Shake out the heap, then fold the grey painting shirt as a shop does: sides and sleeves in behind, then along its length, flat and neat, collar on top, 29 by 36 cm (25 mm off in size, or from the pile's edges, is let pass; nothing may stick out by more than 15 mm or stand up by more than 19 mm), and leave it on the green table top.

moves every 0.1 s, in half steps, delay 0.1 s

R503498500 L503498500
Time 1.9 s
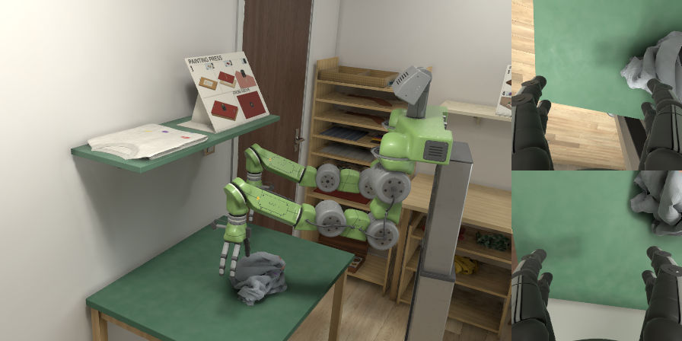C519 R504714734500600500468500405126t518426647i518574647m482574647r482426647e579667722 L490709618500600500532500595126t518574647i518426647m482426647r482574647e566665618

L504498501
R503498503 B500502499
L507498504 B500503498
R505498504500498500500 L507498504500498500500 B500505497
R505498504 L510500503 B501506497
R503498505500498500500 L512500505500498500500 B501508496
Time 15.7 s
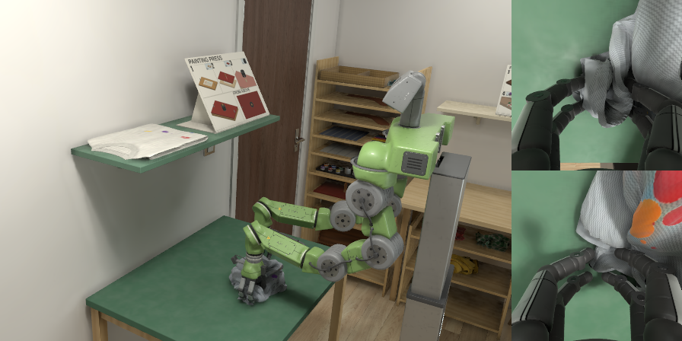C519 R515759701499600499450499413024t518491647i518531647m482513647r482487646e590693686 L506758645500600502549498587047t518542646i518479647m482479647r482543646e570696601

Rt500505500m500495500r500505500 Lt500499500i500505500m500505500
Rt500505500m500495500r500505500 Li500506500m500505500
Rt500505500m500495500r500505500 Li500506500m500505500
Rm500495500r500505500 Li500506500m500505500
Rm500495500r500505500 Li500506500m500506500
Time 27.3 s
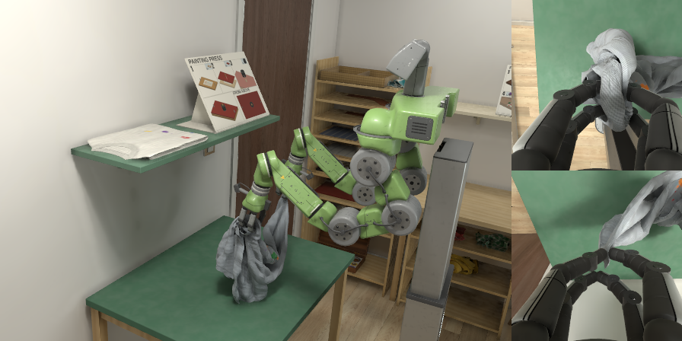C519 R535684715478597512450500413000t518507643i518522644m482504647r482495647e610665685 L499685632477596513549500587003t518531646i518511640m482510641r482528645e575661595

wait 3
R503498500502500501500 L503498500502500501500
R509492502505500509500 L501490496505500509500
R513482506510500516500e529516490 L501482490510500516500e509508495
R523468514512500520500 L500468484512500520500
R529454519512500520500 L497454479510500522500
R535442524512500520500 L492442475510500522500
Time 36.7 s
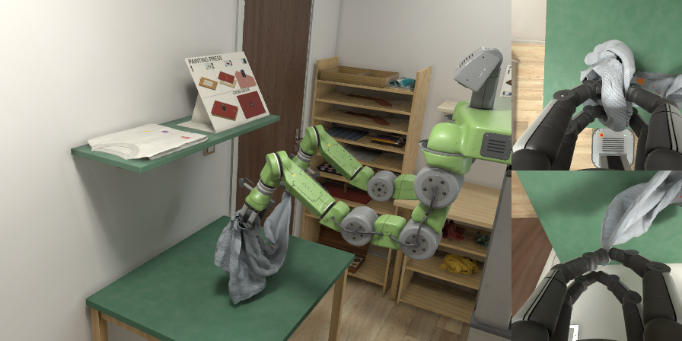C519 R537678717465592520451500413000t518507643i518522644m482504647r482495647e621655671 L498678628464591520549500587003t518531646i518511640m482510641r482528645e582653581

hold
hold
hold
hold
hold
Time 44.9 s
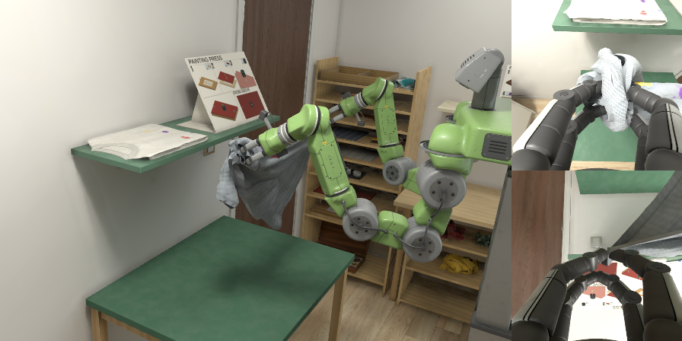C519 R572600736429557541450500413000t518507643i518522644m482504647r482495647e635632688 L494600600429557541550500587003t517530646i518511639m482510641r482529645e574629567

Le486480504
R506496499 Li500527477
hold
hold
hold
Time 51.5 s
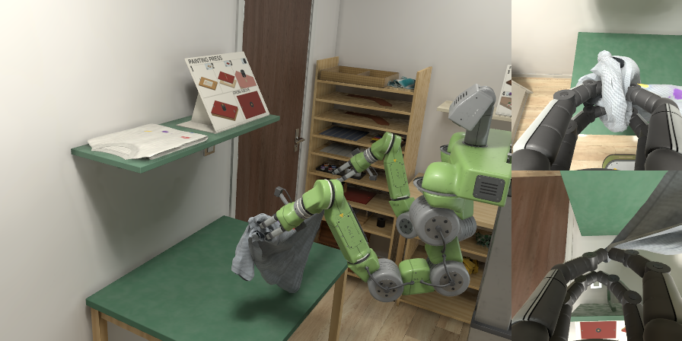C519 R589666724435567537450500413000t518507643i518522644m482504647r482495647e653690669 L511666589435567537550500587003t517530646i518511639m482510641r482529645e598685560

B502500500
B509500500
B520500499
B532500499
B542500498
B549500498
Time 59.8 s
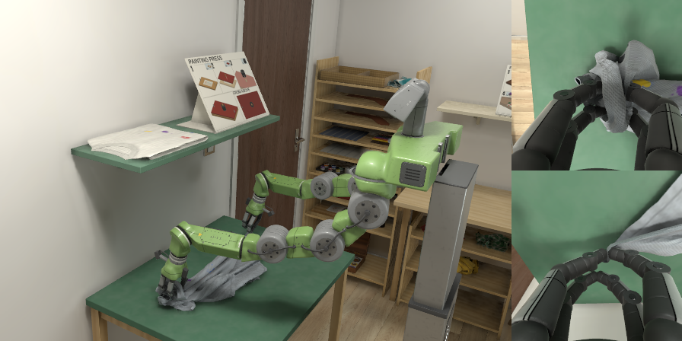C519 R503749767478597513450500413000t518507643i518522644m482504647r482495647e576672712 L433748629478597513550500587003t518530646i518512639m482510641r482529645e521680598

L503508497t501486496i500499499m500500497r500479494
L503510497t500508501i500459509m500460508r500507502
L503508500t500520501i500445508m500446507r500522502
L503504500t500524501i500444503m500444503r500527501
L503500500t500515500m500467498r500523499
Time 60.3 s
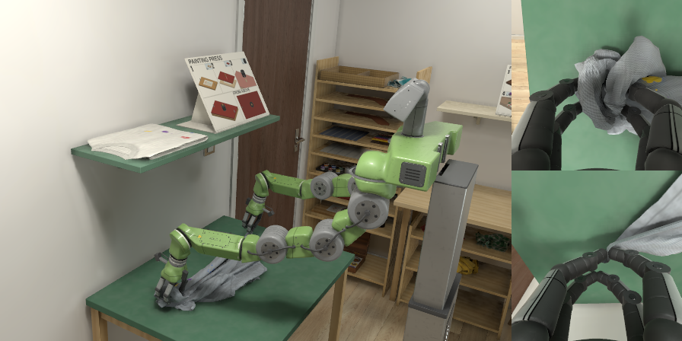C519 R502749767478597513450500413000t518507643i518522644m482504647r482495647e576672712 L433751629478597513550500587056t518543647i518471648m482471649r482541647e521680598

Lt500504500i500486498m500486498r500515498
Lm500497499
Lt500499500r500504499
Lt500499500m500501500r500498500
Lr500493501
Lt500499500i500504500m500503500r500495501
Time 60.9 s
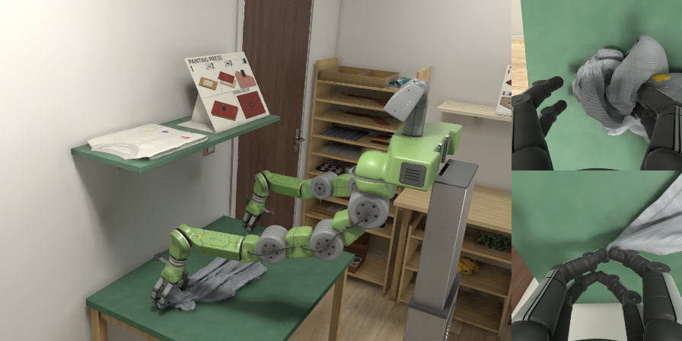C519 R502749767478597513450500413000t518507643i518522644m482504647r482495647e576672712 L433751629478597513550500587086t519551647i518449646m482449646r482559645e521680598

Lt500493500i500512500m500512500r500488501
Lt500487500i500521500m500520500r500481501
Lt500486499i500520499m500520499r500480500
Lt500491499i500511499m500511499r500488500
Lt500491499i500508499m500508499r500491499
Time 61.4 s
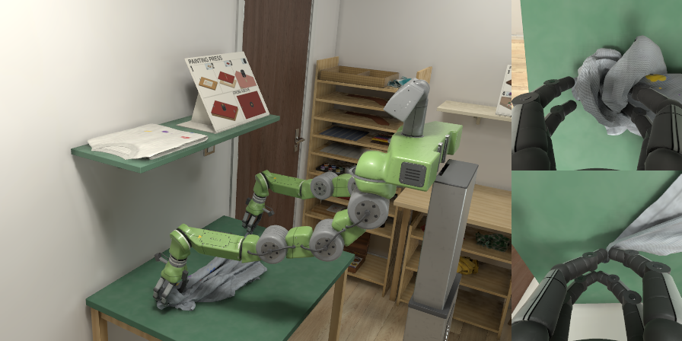C519 R503749767478597513450500413000t518507643i518522644m482504647r482495647e576672712 L433751629478597513550500587053t519538646i518469646m482469646r482538647e521680598

Lt500492500
Lt500494500i500503500m500502500r500496499
Lt500496500m500501500
Li500501501
Lr500499500
L504494498t500502501i500497501m500497501r500502501
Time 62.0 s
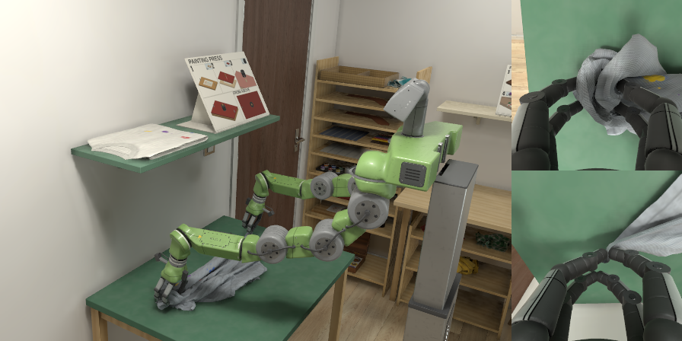C519 R503749767478597513450500413000t518507643i518522644m482504647r482495647e576672712 L433751629478597513550500587039t519529646i518474646m482474646r482532646e521680598

L504484498502500504500t500517504i500481504m500481505r500516504
L507468498503500505500t500534503i500461502m500464503r500534502
L510450501503500505500t500540499i500461500m500461500r500537499
L512434502503500505500t500526497i500470497m500470497
L512426502503500505500t500512497m500484497
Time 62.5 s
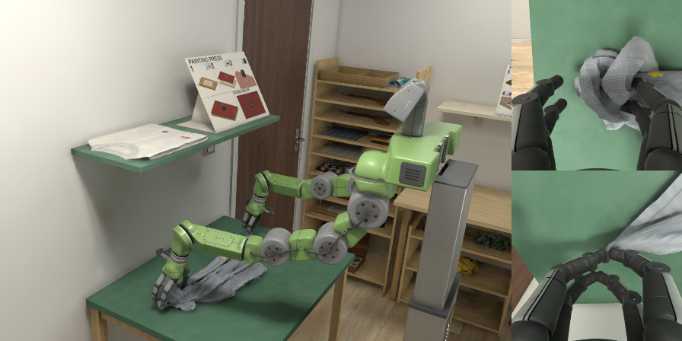C519 R502749767478597513450500413000t518507643i518522644m482504647r482495647e576672712 L434743629474595515550500587116t519568649i518436649m482436649r482567649e525682597

L514424502502500504500i500494498m500494498
L514428502502500504500
Re496492502 L517432504502500504500e509498502
L525436511505500504500
L536438519505500504500
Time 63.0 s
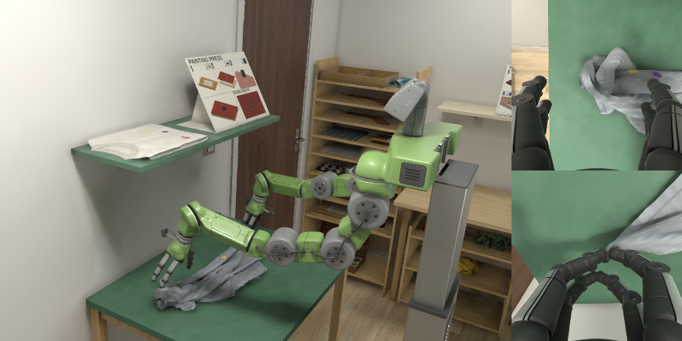C519 R503749767478597513450500413000t518507643i518522644m482504647r482495647e576672712 L437726629470594517550500587126t519574647i518426647m482426647r482574647e529681597

L547436528503500505500
L559432536503500505500
L568432544503500505500
L572434547502500504500
L576436553502500504500
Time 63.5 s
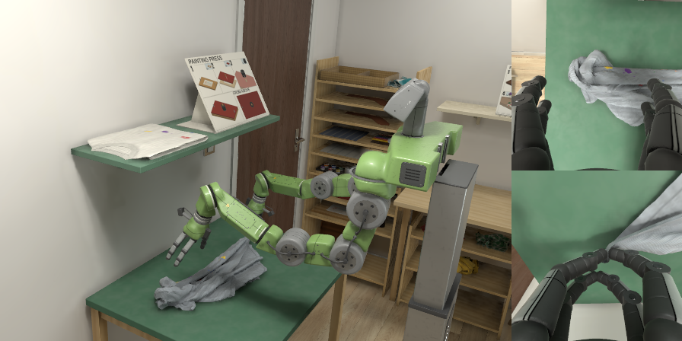C519 R503749767478597513450500413000t518507643i518522644m482504647r482495647e576672712 L449709638465591520550500587126t519574647i518426647m482426647r482574647e538682598

L576440553505500504500
L573446550505500504500
L567452545503502505500
L559458539503502505500
L548466530505500504500
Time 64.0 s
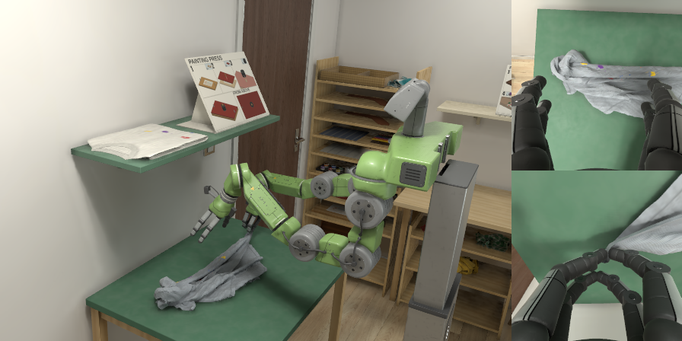C519 R503749767478597513450500413000t518507643i518522644m482504647r482495647e576672712 L469693652459588523550500587126t519574647i518426647m482426647r482574647e550679603

L533478520503500503500
L519488511503500503500
L509494505
hold
L501500498500500500500
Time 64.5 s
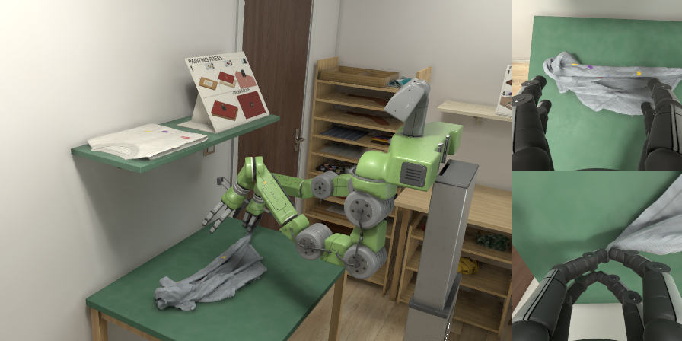C519 R503749767478597513450500413000t518507643i518522644m482504647r482495647e576672712 L475688656457587525550500587126t519574647i518426647m482426647r482574647e553679603

hold
hold
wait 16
R504508498t500519485i500464482m500461469r500539469
R506516502t500500496i500478492m500482486r500518486
R507520504t500476503i500499500m500512498r500488498
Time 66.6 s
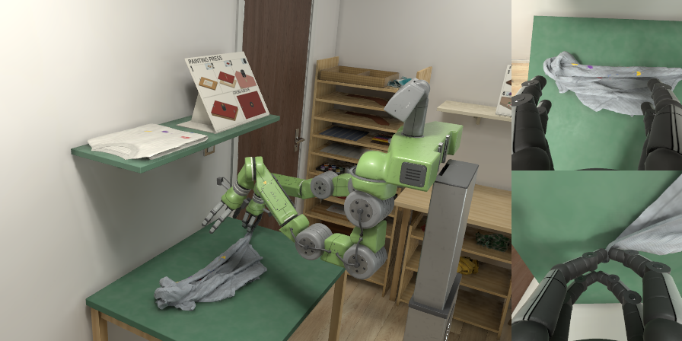C519 R503749768478597513450500413000t518507643i518522644m482504647r482495647e576671712 L475688656457587525550500587126t519574647i518426647m482426647r482574647e553679603

R506518502t500470503i500510502m500526500r500475500e491468511 Le492508506
R507510498t500466503i500516503r500476502e493476505
Rt500482501i500511502r500483502
hold
Rt500500501
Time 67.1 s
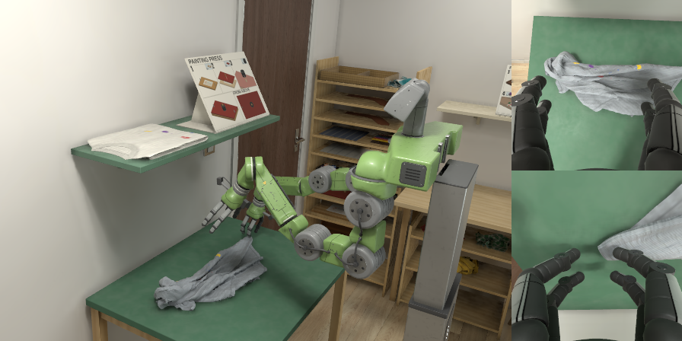C519 R503754769478597513450500413046t518469646i518530646m482529646r482471647e574667714 L475688657457587525550500587126t519574647i518426647m482426647r482574647e552680604

Rt500501500
R504498495
hold
R504496495
hold
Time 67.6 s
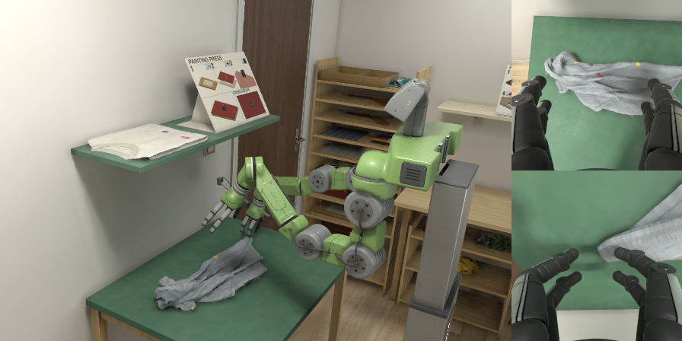C519 R503754769478597513450500413045t518470646i518531646m482530646r482470647e574666715 L475688656457587525550500587126t519574647i518426647m482426647r482574647e552680604

hold
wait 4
R507480495501492498500t500502500i500497500m500498500r500502500e505516497 L499500494497504497500t500496500i500504500m500504500r500496500
R509462495502482494500t500507499i500491498m500490498r500510498e512524492 L496504489494508495500t500490500i500510500m500509500r500491500
R514442496504476493500t500502500i500499500m500498500r500502500 L491510482492508494500t500489500i500512500m500511500r500489500
R518432494502476494500t500506499i500491499m500491499r500509498 L488516477492508494500t500490499i500511499m500511499r500490499
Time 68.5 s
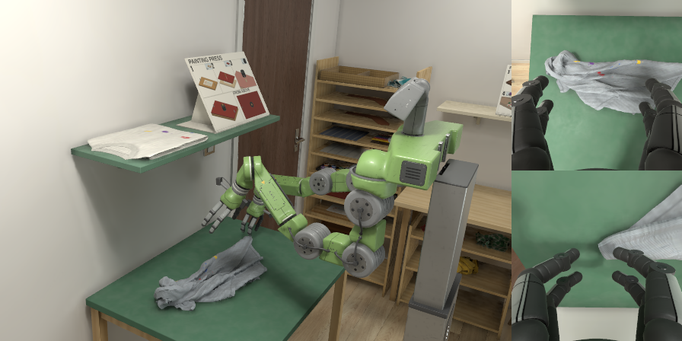C519 R504749769479597512458502409036t518474646i518526645m482525646r482475646e576671713 L474689655460588524553501585117t519567647i518433647m482433647r482567647e551679604

R519432493502478494500t500498501i500503501m500503501r500497501 L485522472492510494500t500493500i500511500m500511500r500490500
R518442491504478493500 L481526466492510494500t500494500i500512500m500511500r500489500
R514460486501476493500r500495501 L477530462492508494500t500495500i500512500m500512500r500489500
R511474481499476494500t500499500 L473534457494508495500t500494500i500512500m500511500r500489500
R509480471501476496500 L472536456494508495500t500493500i500512500m500511500r500489500
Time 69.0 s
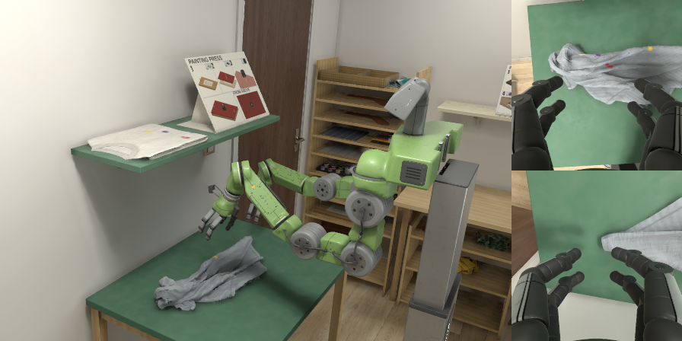C519 R508735766482598510478506403040t518472647i518528646m482527646r482473647e579674711 L469696647467592520560504580087t519555647i518452647m482451647r482550647e547679601

R505480460502476494500 L475538455492508494500t500492500i500505500m500505500r500489500e478512489
R502482447501476493500 L475538455492508494500t500491500i500505500m500505500r500495500
R500484438499478494500 L475540455491510495500t500491500m500504500r500496500
R498486428501478496500 L475538458491510495500t500501500i500501500m500501500r500499500
R496486424501476496500 L478538461492508494500t500493499i500515498m500515498r500485498
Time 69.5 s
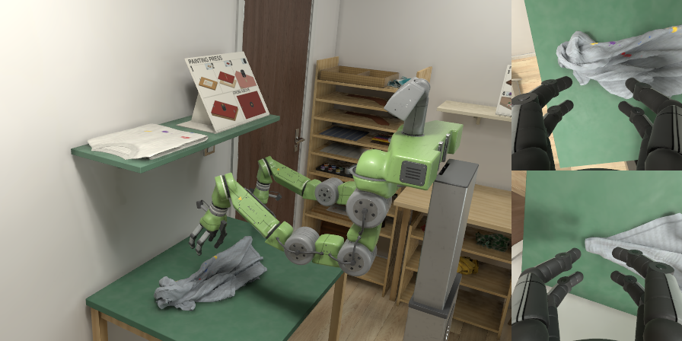C519 R508731756484599507498507400040t518472647i518528646m482527646r482472647e580677705 L463706637474595517566505575067t519543647i518461647m482460647r482540647e543681598

R491486417499476494500 L480536465494508495500t500498500i500501500m500502500r500499500
R491488411499476494500 L483536467494508495500t500495500r500502500
R490490406499476494500 L486532476491508495500
R488490404501478496500 L490530481491508495500
R488492404501478496500 L493526486494508495500
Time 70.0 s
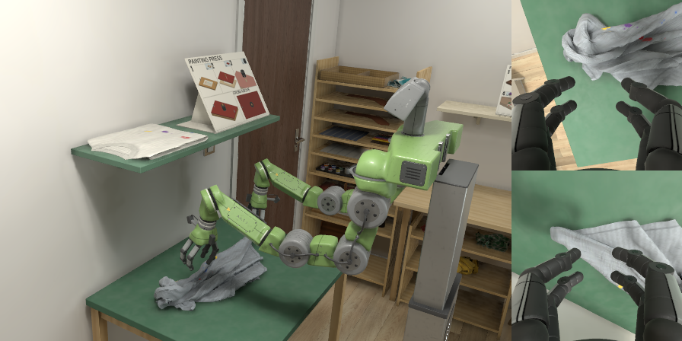C519 R506728733487599505520508402040t518472647i518528646m482528646r482472647e581681694 L457716628481597512572506569060t519539647i518463647m482463647r482537647e538682596

R488494404499476494500 L498526490495508496500
R487492403499476494500 L498524493497508497500
R487494403499476494500 L496526492497508497500
R487494409499476494500 L496528492497508495500
R488496412501476496500 L498528493497508495500
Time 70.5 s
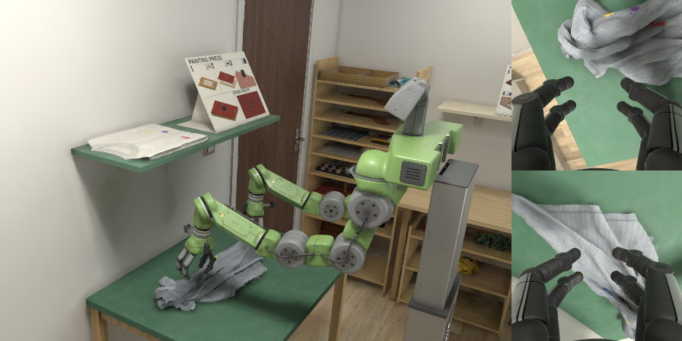C519 R502726708491599504541508409040t518472647i518528646m482528646r482472647e580682682 L455724625485599509577506563060t519538647i518462647m482463647r482538647e536683596

R488496417501478496500 L498528493497508497500
R492498423499478494500 L498528493497508497500e490514502
R491502427498478496500 L499526494495508496500
R489508426498480496500 L499524494495508496500
R487514422498480499500 L501522496497508497500
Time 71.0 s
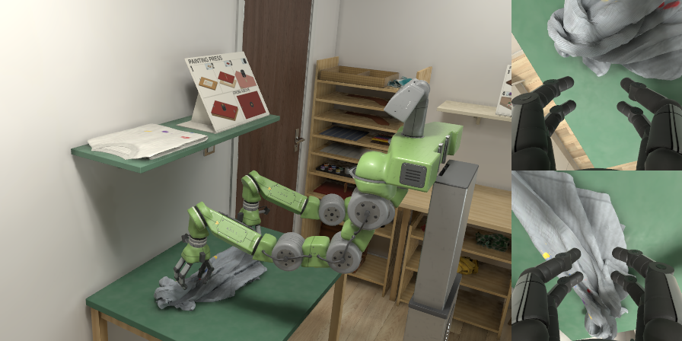C519 R498727684495600503561506421040t518472647i518528646m482528646r482472647e576681671 L454733623491599506582504557060t519538647i518462647m482463647r482538647e533685596

R488526417498480499500 L501524496498508496500
R488530417498480499500 L501522496497508495500
R487532419498480496500 L500520497495508496500
R487534424497480497500 L498516499497508497500
R488534430498480499500 L501516498495508496500
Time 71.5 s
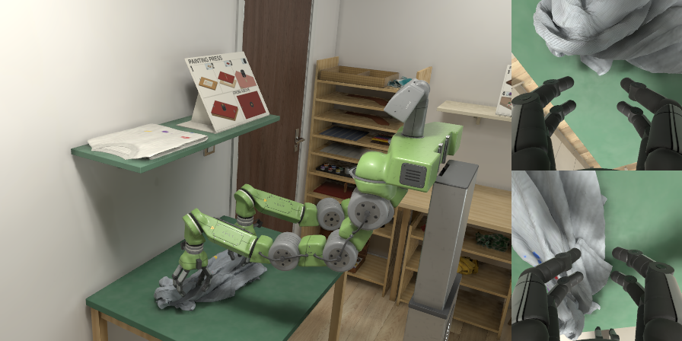C519 R495734662498600502574503433040t518472647i518528646m482528646r482472647e573682662 L454739622495600504587502550060t519538647i518462647m482463647r482538647e530685597

R492532441498482499500 L501510498495508496500
R494526451498482499500 L503508500497508497500
R497518463498480499500 L503506500497508497500
R499512476498480499500 L503504500497506495500
R501504490
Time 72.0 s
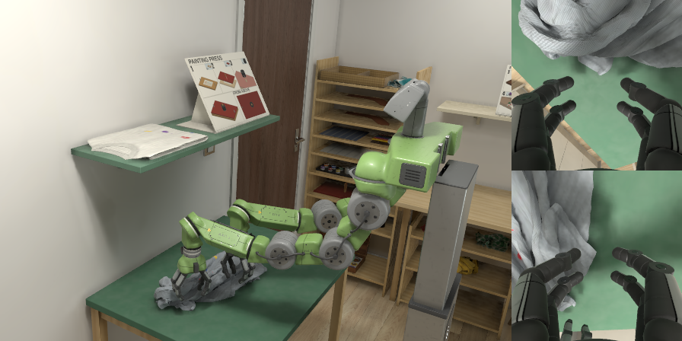C519 R492742648500600501585500447040t518472647i518528646m482528646r482472647e569680657 L453742621499600501590500544060t519538647i518462647m482463647r482538647e528683598

L502498501500502500500
hold
R504498501
hold
Re492450501
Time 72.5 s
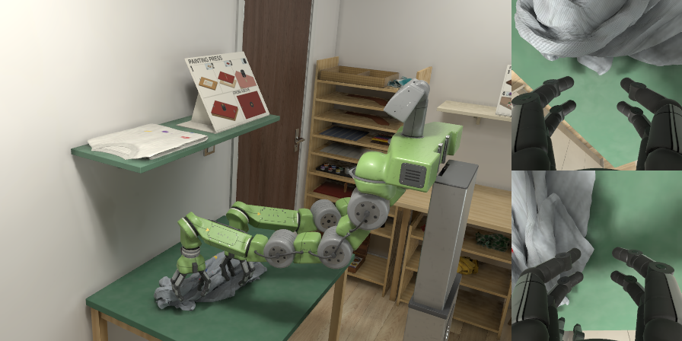C519 R492742648500600500587500450040t518472647i518528646m482528646r482472647e569680657 L453742621500600501591500542060t519538647i518462647m482463647r482538647e527683598

hold
R503498503
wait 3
R503506497 L504506501
R498514493 L503514503
R493526486 L503526505
R488536483 L502536507
